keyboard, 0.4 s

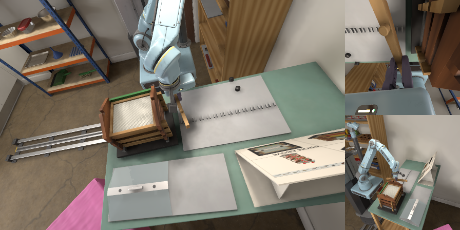R -83 483 344, 0 100 1, -95 0 -30, 11. Base. Camera 650, -16 86 49, 98 19 0

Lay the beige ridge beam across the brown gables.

> a26 r64 s6 q26 x11
